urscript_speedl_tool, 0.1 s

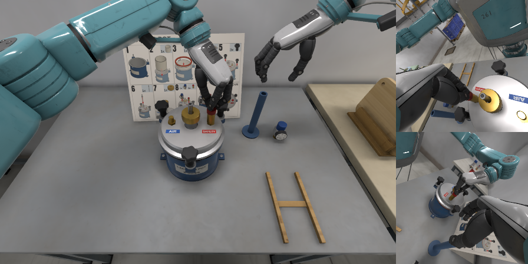R 194 246 383, 0 100 0, -100 0 3, 52, tips 15 13 124, 21 81 125, 4 81 125. L 32 289 330, 0 100 0, -77 0 64, 0, tips 14 -40 124, 21 -49 125, 4 -49 125. Base. Head 0 50. Camera 1279, 0 76 64, 100 0 0

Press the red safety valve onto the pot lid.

speedl(in_tool([-0.037, -0.112, 0.104, 0.00, 0.00, -0.23]), a=5) # right
rq_move(144) # right
set_thumb([0.000, 0.000, 0.000]) # right
set_index([0.000, 0.000, 0.000]) # right
set_middle([0.000, -0.010, 0.000]) # right
speedl(in_tool([0.014, 0.007, -0.106, 0.01, 0.00, -0.04]), a=5) # left
rq_move(226) # left
set_thumb([-0.004, 0.108, 0.009]) # left
set_index([0.005, -0.118, 0.011]) # left
set_middle([0.000, -0.091, 0.006]) # left
set_base([0.000, 0.000, 0.00])
set_head([0.00, 0.00])
